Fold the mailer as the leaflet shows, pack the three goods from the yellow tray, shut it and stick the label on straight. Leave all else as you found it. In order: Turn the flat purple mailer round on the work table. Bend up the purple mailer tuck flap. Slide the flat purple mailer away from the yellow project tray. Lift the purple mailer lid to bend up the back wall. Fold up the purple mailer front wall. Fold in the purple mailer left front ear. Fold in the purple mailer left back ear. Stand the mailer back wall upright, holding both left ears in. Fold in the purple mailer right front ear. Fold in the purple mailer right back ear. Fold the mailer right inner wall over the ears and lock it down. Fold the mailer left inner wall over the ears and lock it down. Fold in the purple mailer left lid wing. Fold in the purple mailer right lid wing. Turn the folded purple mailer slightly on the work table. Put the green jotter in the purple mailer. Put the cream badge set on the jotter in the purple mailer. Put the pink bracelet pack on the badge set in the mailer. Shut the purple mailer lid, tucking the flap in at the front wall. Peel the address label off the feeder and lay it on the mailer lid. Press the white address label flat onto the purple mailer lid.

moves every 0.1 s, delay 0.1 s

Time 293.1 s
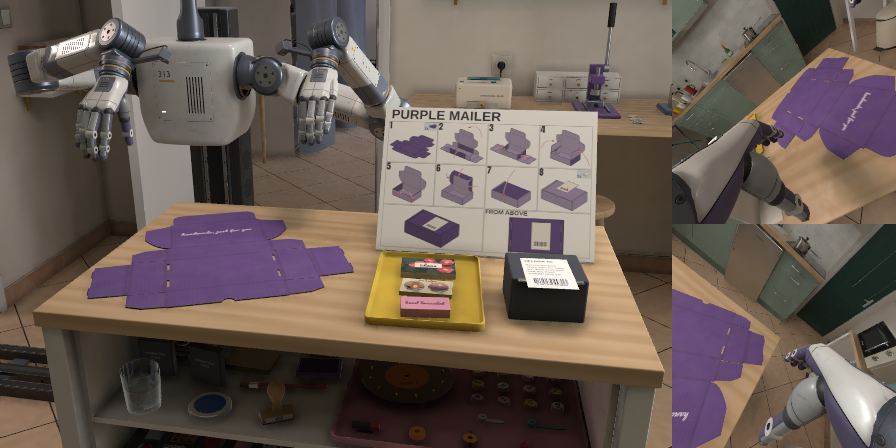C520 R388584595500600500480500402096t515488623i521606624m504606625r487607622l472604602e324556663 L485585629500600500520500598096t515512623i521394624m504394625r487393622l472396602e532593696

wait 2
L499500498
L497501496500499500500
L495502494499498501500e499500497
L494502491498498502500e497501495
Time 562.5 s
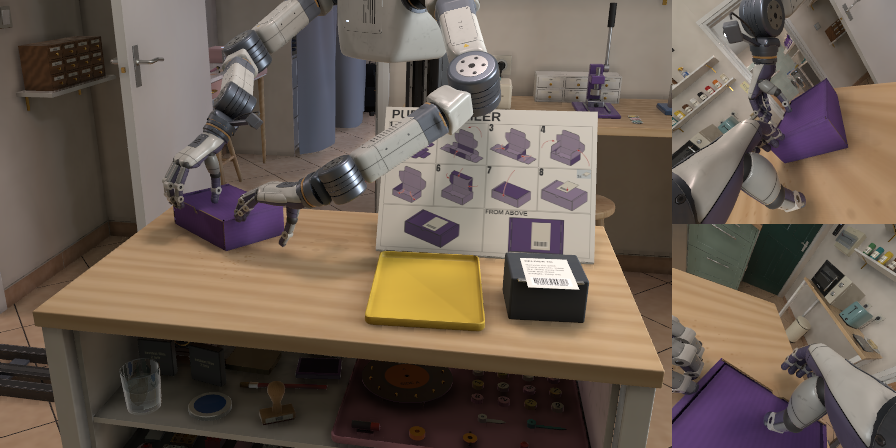C520 R425612603496600491424491435062t515508625i521584625m504585625r488587622l473588609e442552705 L461623585460589521579545459078t515496625i521399625m504409626r487409621l473409609e563554592

R528465514502500495500t500502500i500497500m500497500r500496500l500497500e482485511 L499487500t500491500m500512500r500512500l500512500
R537470518503500494500t500499500i500499500m500499500e487491512 L507476496499497497500t500491499m500512500r500512500l500511500
R539471520503500494500t501510499i500495500m500496499 L518468491501492496500t500491500i500499500m500512500r500511500l500510500
R541472520504500493500t500501500i500499500m500499500 L531468483503487495500t500491500m500505500r500505500l500504500
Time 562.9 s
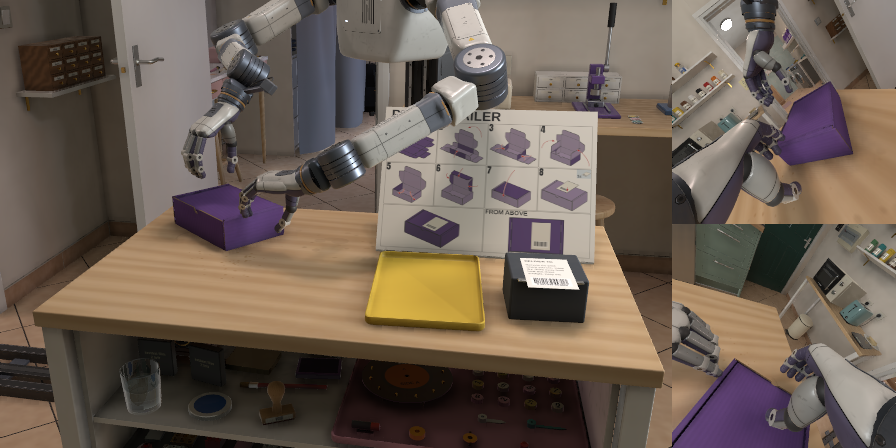C520 R436598609502600494424497435055t515511625i521581625m504581625r488581622l473583609e434546709 L463616584463591519582541462058t515485624i521401626m504423625r487425621l473424609e566551590

R542473519504500493500t500511499i500493500m500497500 L540475478504483493500t500493500m500505500r500503500l500502500
R541473519504500493500t500498500i500501500m500501500 L546481474505481492500t500495499i500505501r500491500l500491500
R540474519503499493500t500498500m500501500e498495499 L550484473506479492500t500499500i500501500r500499500l500501500
R527482513502499495500 L551486472506478492500t500499500i500510499r500503500
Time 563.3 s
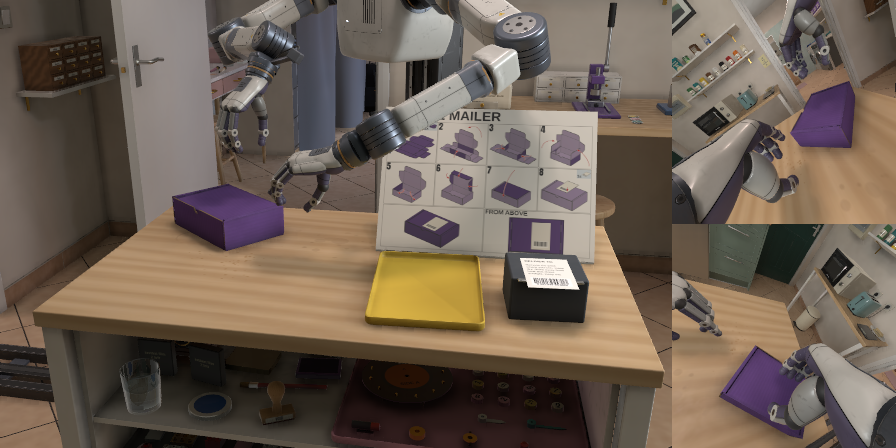C520 R456585619512599499424509435048t515515624i521579625m504579625r488581622l473583609e431544711 L484605573468594516594533491045t515477624i521403626m504430625r487424622l473422610e588532588

R511493506 L551487472506478491500r500505500l500503499
L551487471506478491500i500509499r500503500l500501500
L551487471506479491500i500512500
L551487472506479491500i500513500
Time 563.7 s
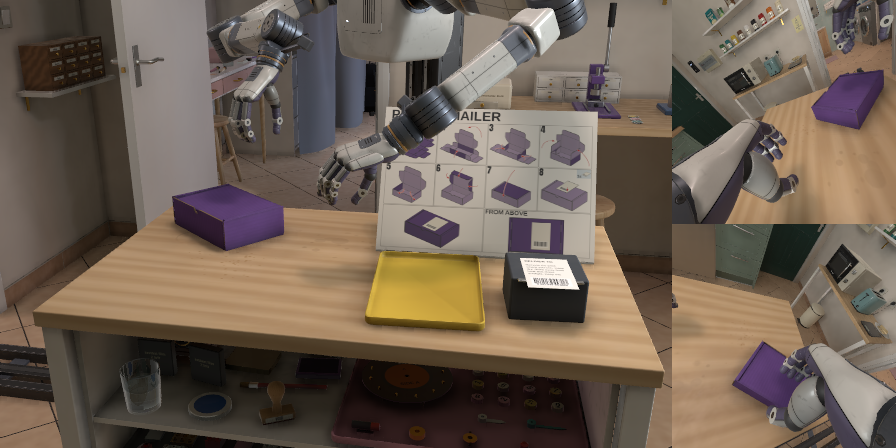C520 R459583621514599500425510435051t515514624i521580625m504580625r488581622l473583609e431543711 L503600563474595515595522521040t515476624i521413625m504430625r487429621l473426609e599519591

L551487472505479491500i500512500
R500500500 L551488472505478491500t500496499i500502500m500501500e516468512
L552487470505478491500t501482495i500506499m500505498e513470512
L551488470506478491500t500501500i500505500m499500500e509471511
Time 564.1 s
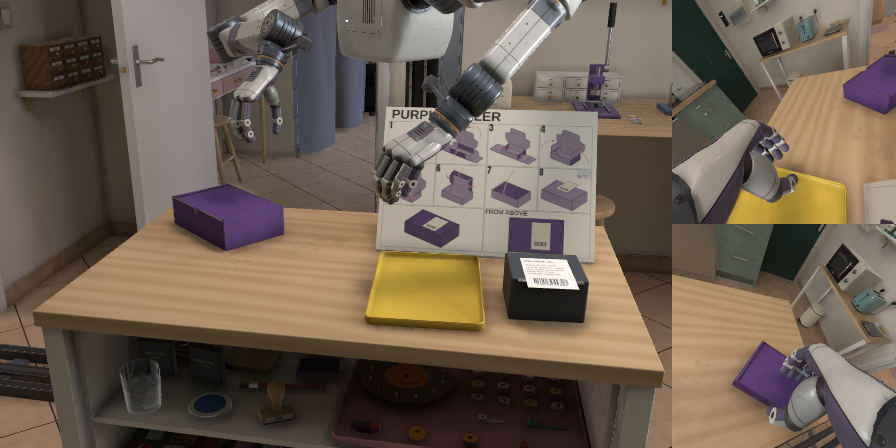C520 R458583621514599500425511435051t515514624i521580625m504580625r488581622l473583609e431543711 L526594552482597516585508551032t515474624i521424625m504430625r487429621l473427610e607503596

L551488471506479491500i500504500m500499500
L552489471506478491500i500502500
L551488471505478491500i500501500
L552488470505478490500
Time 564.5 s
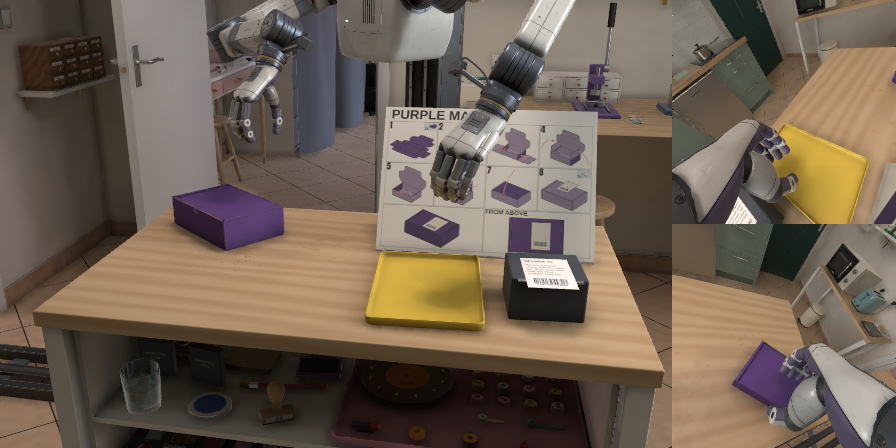C520 R458583621514599500425511435051t515514624i521580625m504580625r488581622l473583609e431543711 L551588539489597521561490579031t515476624i521430625m504431625r487429621l473427610e609489600

L551489471505479491500
L551489471506478491500
L551489470506478491500
L552489470505478491500
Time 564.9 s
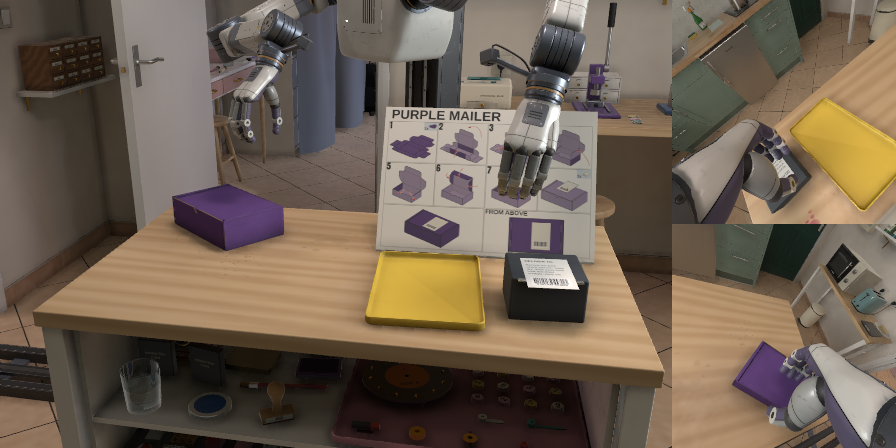C520 R458583621514599500425511435051t515514624i521580625m504580625r488581622l473583609e431543711 L571584528493596526535478591031t515476624i521430625m504430625r487429621l473427610e606484600

L552489470505478491500
L553489470505478490500e486507488
L550490472505479491500e486513487
L535493481504485494500
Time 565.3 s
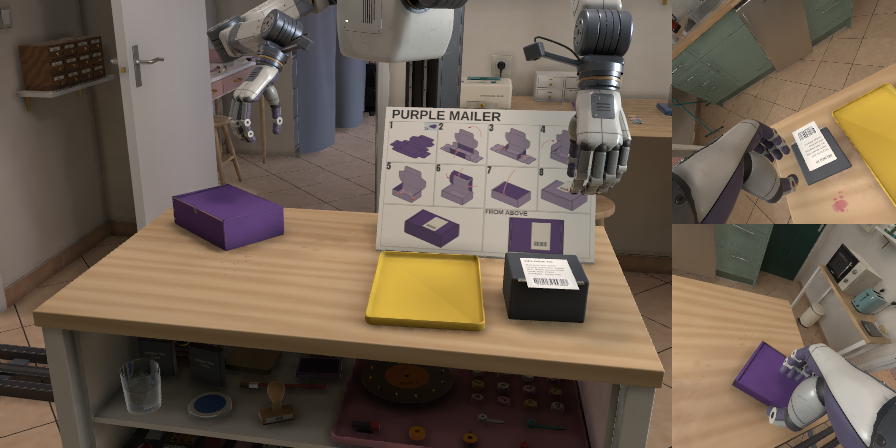C520 R458583621514599500425511435051t515514624i521580625m504580625r488581622l473583609e431543711 L594579517496595532501468595031t515476624i521430625m504430625r487429621l473427610e602485597

L514498492502494497500
hold
hold
hold
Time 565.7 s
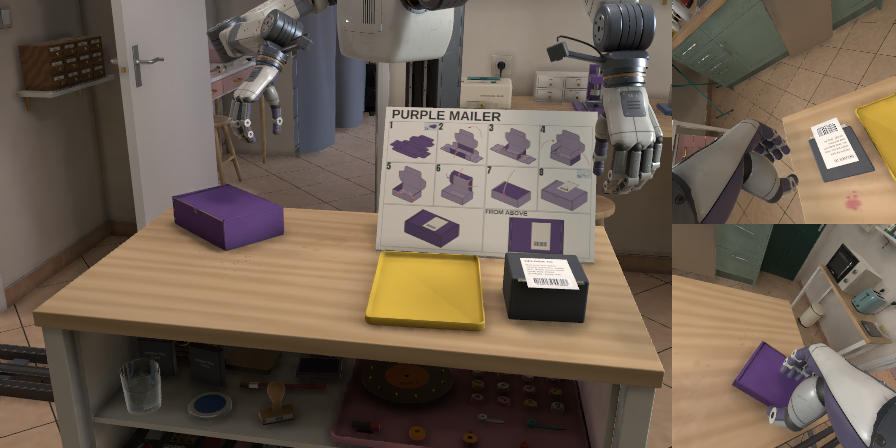C520 R458583621514599500425511435051t515514624i521580625m504580625r488581622l473583609e431543711 L600578513496594534491465593031t515476624i521430625m504430625r487429621l473427610e600489594

L500500500
R501500500
R502500500 L500500499
hold
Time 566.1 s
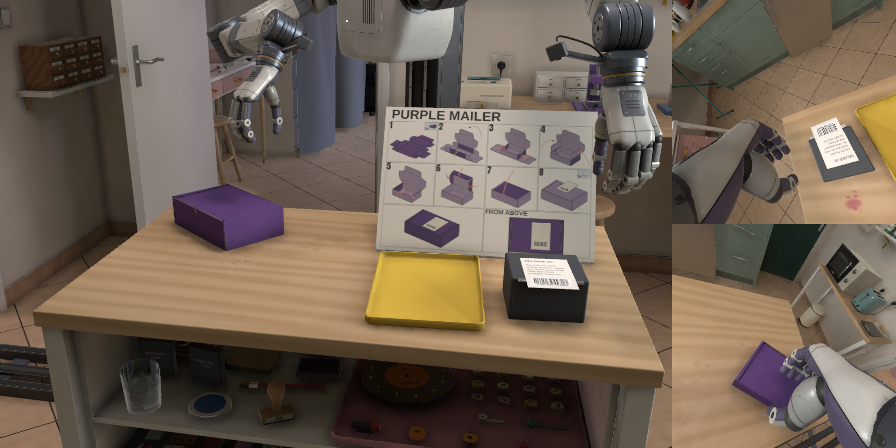C520 R459583621514599500425511435051t515514624i521580625m504580625r488581622l473583609e431543711 L600578513497594534491466593031t515476624i521430625m504430625r487429621l473427610e599489594

hold
hold
R500503500 L500503500
R500509500e500508500 L500510500e501510500
R500518500e500517500 L500518500e501518500
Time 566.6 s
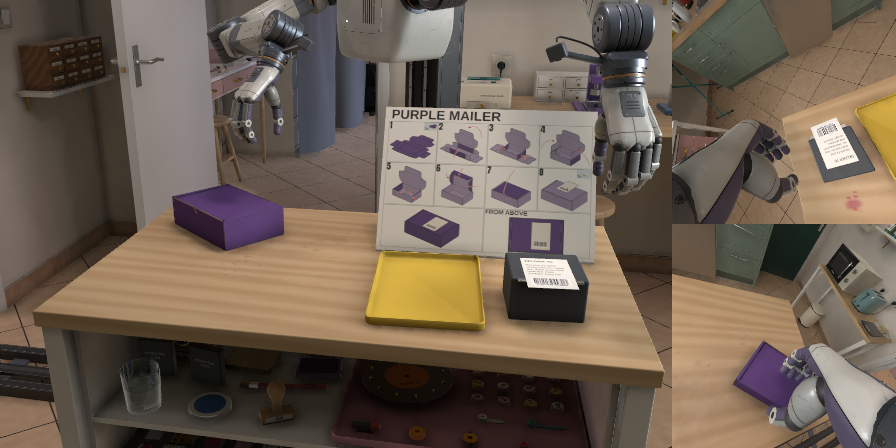C520 R459585621514599500425511435051t515514624i521580625m504580625r488581622l473583609e431545711 L600579513497594534491466594031t515476624i521430625m504430625r487429621l473427610e600491594

R500525500e500523500 L500525500e500523500
R500526500e501524500 L500526499e500524499
R500523500e501522500 L500523499e500523500
R500520500e500520500 L500519500e500520500
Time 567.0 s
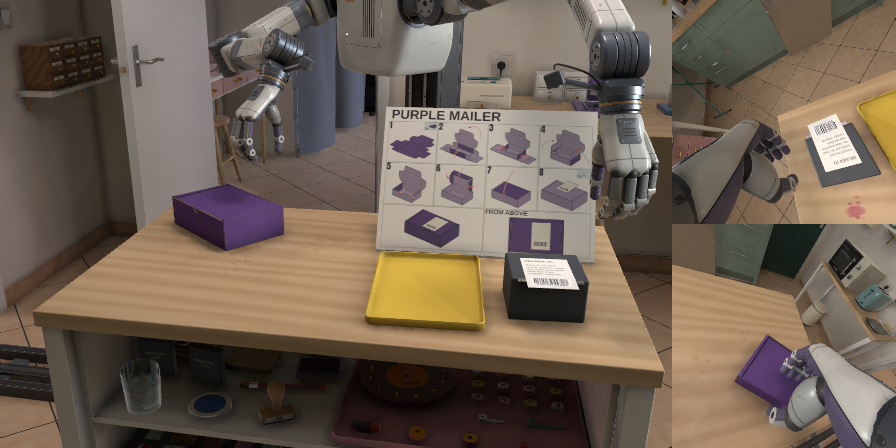C520 R459595621514599500425511435051t515514624i521580625m504580625r488581622l473583609e432555711 L600590513497594534491466593031t515476624i521430625m504430625r487429621l473427610e600501594

R500520500e500520499 L499520501e500520500
R500520500e500521499 L499520500e500520500
R500517500e500519499 L500517499e500518501
R500511500e499514499 L500511500e500513501
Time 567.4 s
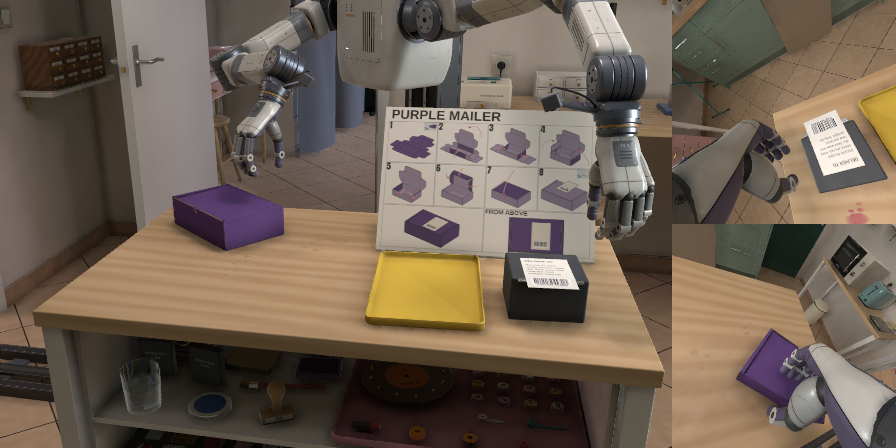C520 R459603621514599500425511435051t515514624i521580625m504580625r488581622l473583609e432561711 L600597513497594534491466593031t515476624i521430625m504430625r487429621l473427610e600507594

L500504500
hold
hold
hold
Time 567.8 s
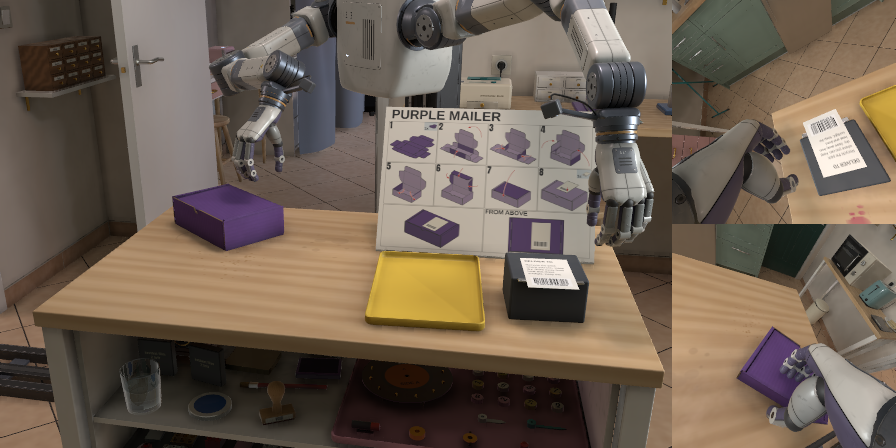C520 R459604621514599500425511435051t515514624i521580625m504580625r488581622l473583609e431565711 L600599513497594534491466593031t515476624i521430625m504430625r487429621l473427610e600511594

L500501500
R500501500 L500501501 B497502496
R500501501 B489510484
B479522467
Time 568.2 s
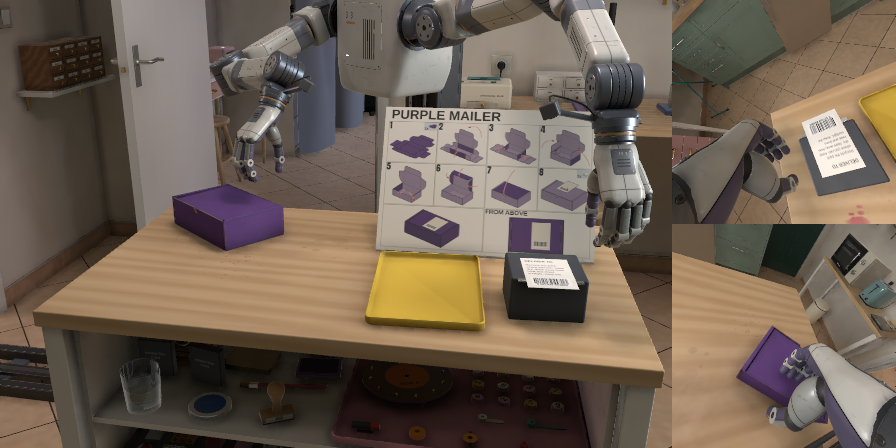C520 R459605623514599500424511436051t515514624i521580625m504580625r488581622l473583609e433565713 L598599512498594534493466594031t515476624i521430625m504430625r487429621l473427610e600510593

B469532453
B462535447
B461533447
B467527455
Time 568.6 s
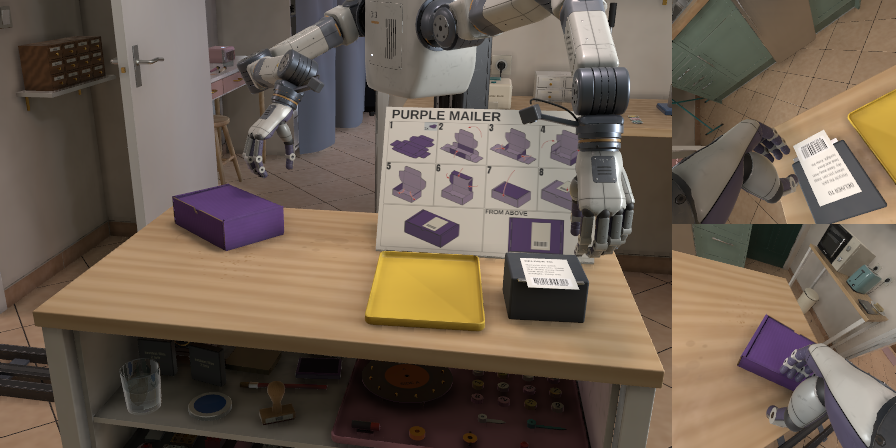C520 R465605630514599498416511447051t515514624i521580625m504580625r488581622l473583609e448565722 L589600503502594535505465594031t515476624i521430625m504430625r487429621l473427610e600510584

B478516470
hold
hold
hold
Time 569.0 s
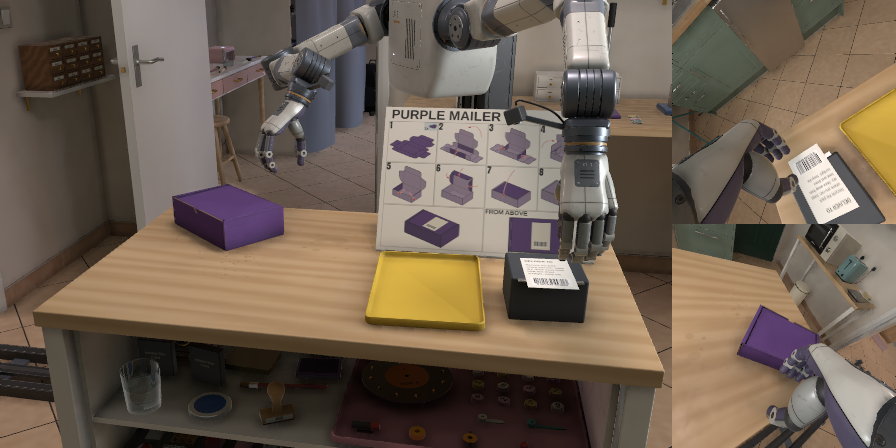C520 R469604636513599497412510453051t515514624i521580625m504580625r488581622l473583609e462565730 L583599499504594534512466593031t515476624i521430625m504430625r487429621l473427610e600510578

hold
hold
hold
hold
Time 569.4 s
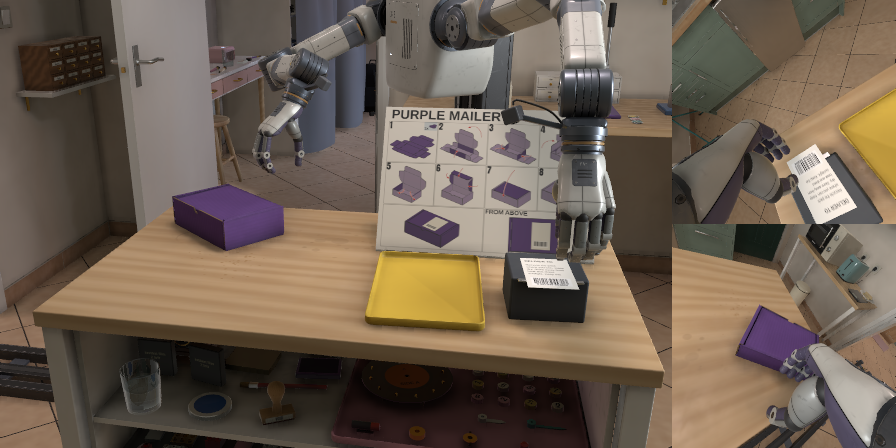C520 R468604636514599497412511453051t515514624i521580625m504580625r488581622l473583609e461565729 L583599500504594534512466593031t515476624i521430625m504430625r487429621l473427610e600510578

hold
hold
hold
L500504500
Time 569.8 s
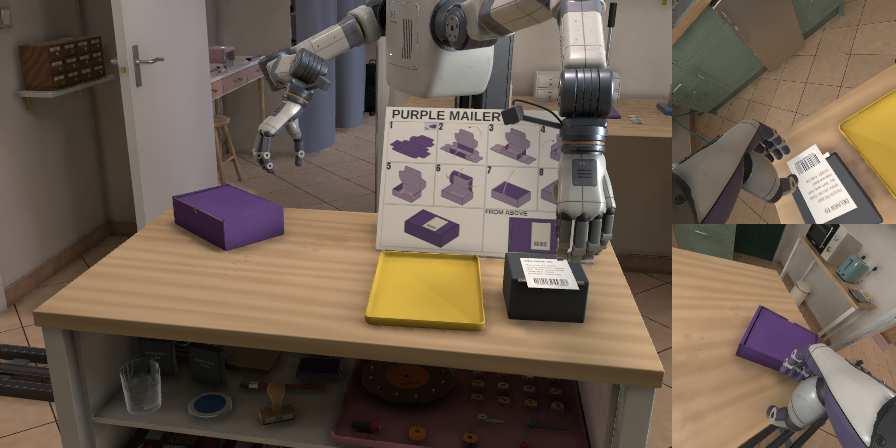C520 R468605636514599497412511453051t515514624i521580625m504580625r488581622l473583609e461565729 L582599500504594534512466593031t515476624i521430625m504430625r487429621l473427610e600510578

L494522497502500500500
L490540495504501500500
L494541498506501499500
L499528501506500499500
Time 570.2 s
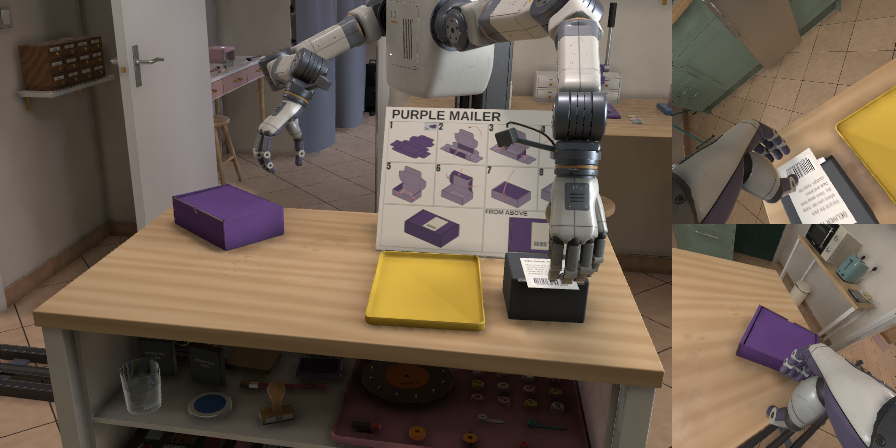C520 R468605636514599497412511453051t515514624i521580625m504580625r488581622l473583609e461565729 L580612499505592539512461591031t515476624i521430625m504430625r487429621l473427610e599526576

L501513503507500499500e506550502
L502505504508500499500
L502503503508499498500
L501503502508500498500
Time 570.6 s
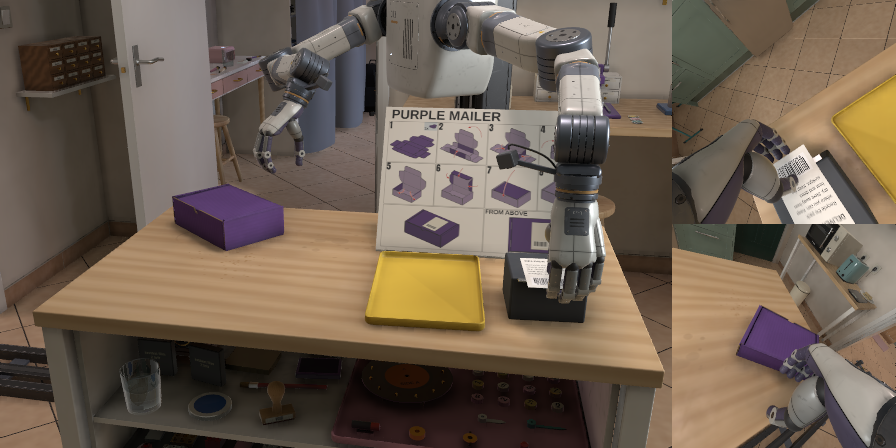C520 R468604636514599497412511453051t515514624i521580625m504580625r488581622l473583609e461565729 L581615500505588548512452587031t515476624i521430625m504430625r487429621l473427610e600541576

L499502502505501498500
L498500502502501499500
hold
hold
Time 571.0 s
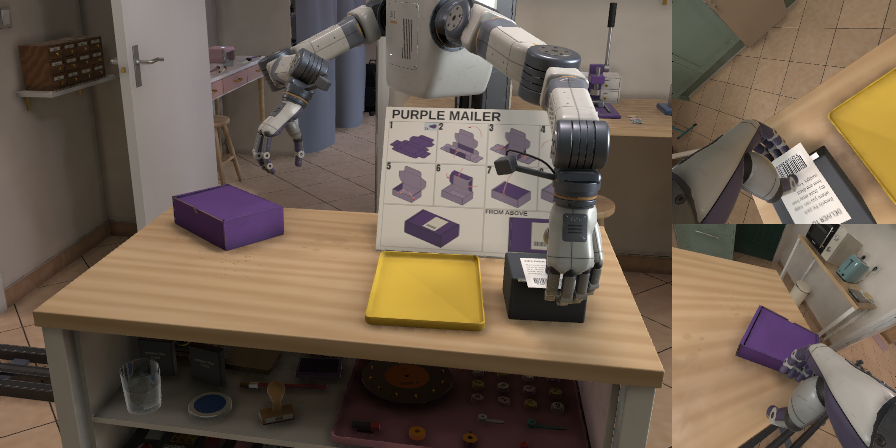C520 R468605636514599497412511453051t515514624i521580625m504580625r488581622l473583609e461565729 L580616501507584553511446584031t515476624i521430625m504430625r487429621l473427610e594548575

hold
hold
hold
L499500499
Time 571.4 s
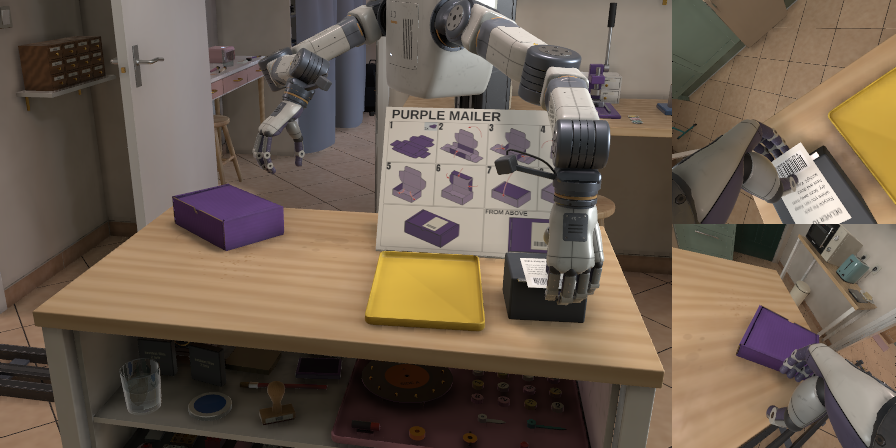C520 R468605636514599497412511453051t515514624i521580625m504580625r488581622l473583609e461565729 L580616501507584553511446584031t515476624i521430625m504430625r487429621l473427610e594548575

hold
hold
L500500500
hold
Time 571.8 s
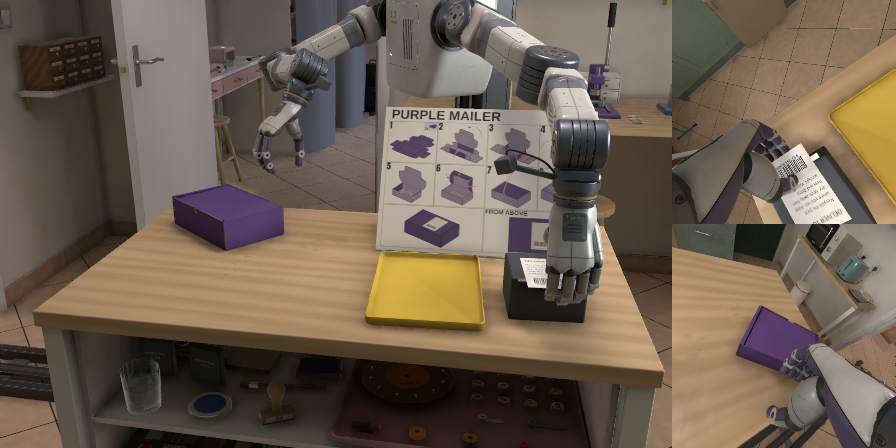C520 R468605636514599497412511453051t515514624i521580625m504580625r488581622l473583609e461565729 L580616501507584553511446584031t515476624i521430625m504430625r487429621l473427610e593548575

Lt500496500i500504500m500504500r500505500l500504500
hold
Lt500496500i500504500m500504500r500505500l500504500
Lt500496500i500504500m500504500r500505500l500505500
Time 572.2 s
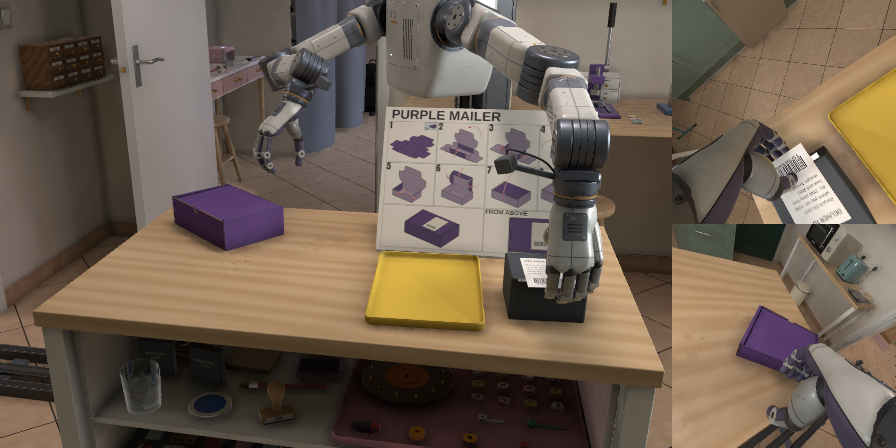C520 R468605636514599497412511453051t515514624i521580625m504580625r488581622l473583609e461565729 L580616501507584553511446584024t515473624i521434625m504434625r487434622l473431610e593548575

Li500504500m500504500r500505500l500505500
Lt500497500i500504500m500504500r500505500l500505500
Lt500497500i500504500m500504500r500505500l500506500
Lt500496500i500504500m500504500r500505500l500506500
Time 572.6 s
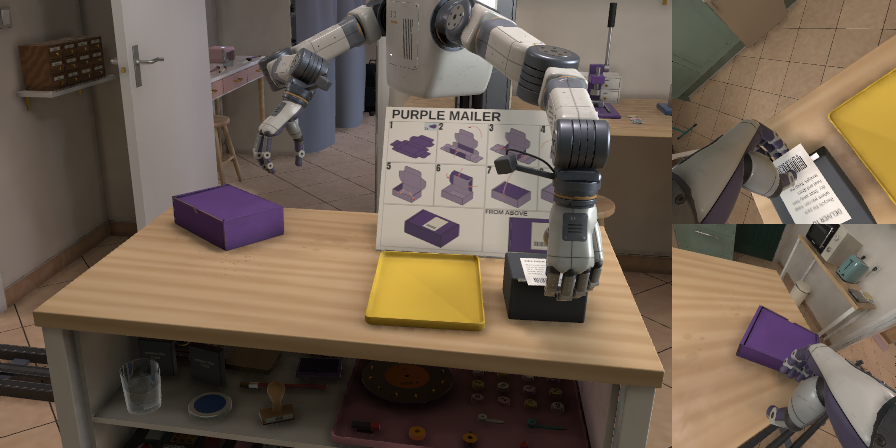C520 R468605636514599497412511453051t515514624i521580625m504580625r488581622l473583609e461565729 L580616501507584553511446584015t515469624i521439625m504439625r487440622l473437610e593548575

Lt500496500i500504500m500504500r500505500l500506500
Lt500496500i500504500m500504500r500505500l500500499
Lt500501500i500505500m500504500r500505500
Li500505500m500504500r500504500
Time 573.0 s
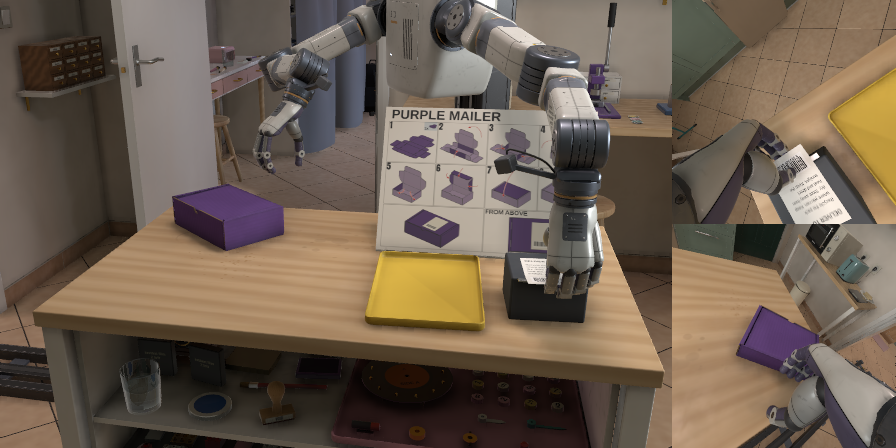C520 R468605636514599497412511453051t515514624i521580625m504580625r488581622l473583609e461565729 L580615501507584553511446584009t515466624i521442626m504444625r487446622l473441609e593548575

Lm500505500
Lt500497499m500500499r500502500l500499500
Lt502480494i499511496m500503498
Lt504467485i499518491m501506496l500501500
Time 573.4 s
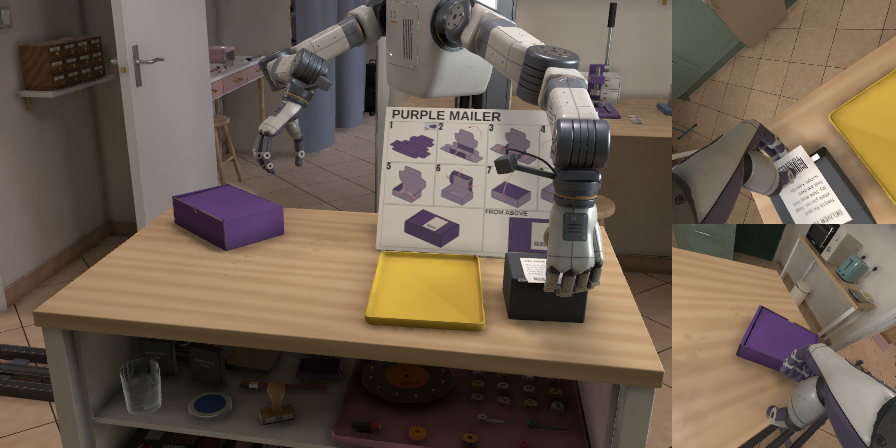C520 R468605636514599497412511453051t515514624i521580625m504580625r488581622l473583609e461565729 L580615501507585553511447584004t515465624i521445626m504447624r487449622l473439609e593548575

Lt505463480i499522488m501509495l500501500
Lt504467482i499517491
Lt504468482i499516492m500509495r500501500l500501500
Lt505468482i499517491
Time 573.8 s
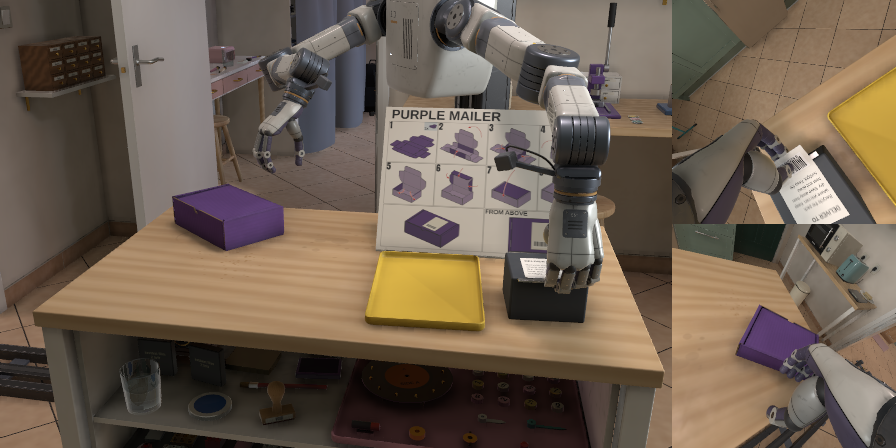C520 R468604636514599497412511453051t515514624i521580625m504580625r488581622l473583609e461565729 L580615501507584553511446584000t515460622i520449623m505448624r487450622l472440609e593548575

Li500517492
Lt505468483
hold
hold
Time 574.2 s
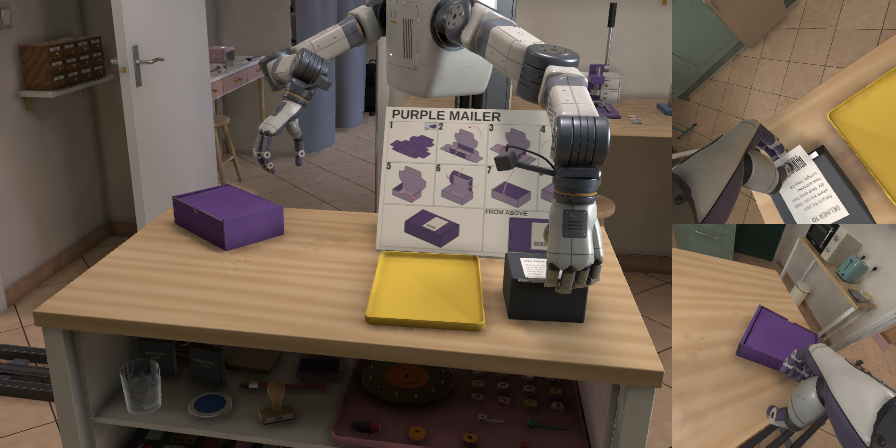C520 R468604636514599497412511453051t515514624i521580625m504580625r488581622l473583609e461565729 L580614501507584553511446584000t515459622i520449624m504448624r487451622l472441609e593548575

hold
L500501498
L500496498
L500490498
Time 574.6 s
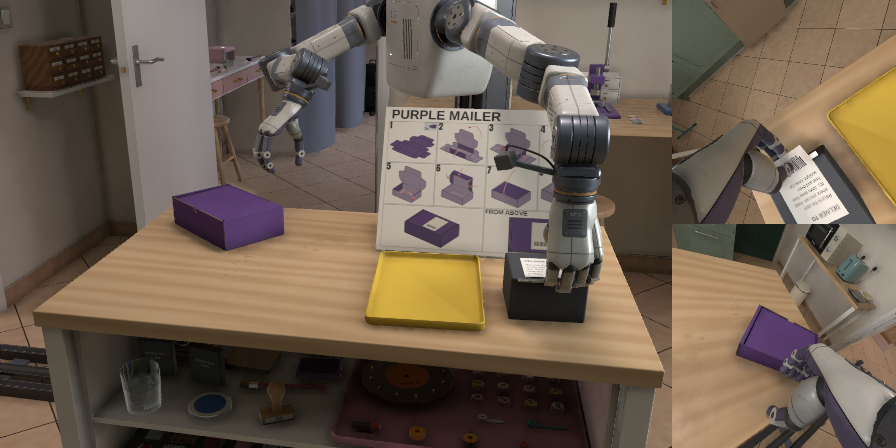C520 R468605636514599497412511453051t515514624i521580625m504580625r488581622l473583609e461565729 L580614502507584554511446583000t515459622i520449624m504448624r487451622l472441609e593548575

L501482498t505468482i500519491m501512494r500501500l501501500
L502477500498500500500
L501473503497500500500t504470484i499521490m499513493r500502500
L499472506497500501500i499520490m497514492
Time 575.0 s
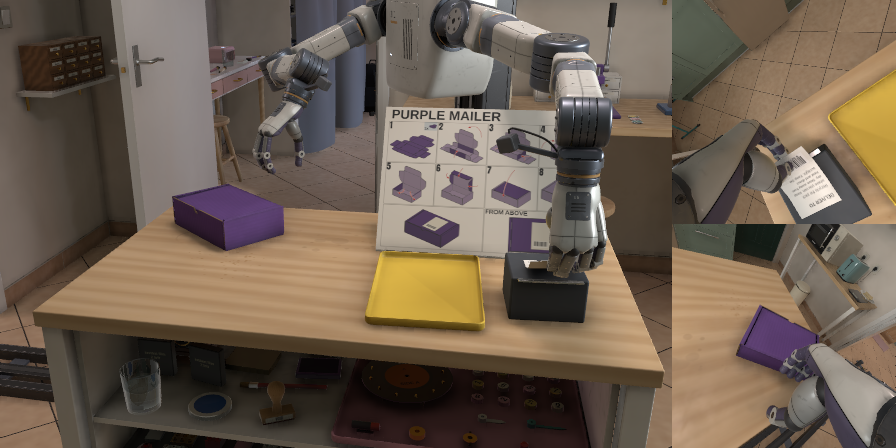C520 R468605636514599497412511453051t515514624i521580625m504580625r488581622l473583609e461565729 L581605501507586551511448585000t516458622i521449625m509448624r487452622l473442609e600537576

L498474508497500501500
L502475510497499501500
L503477511498499501500t504469483m502512493
L504485508
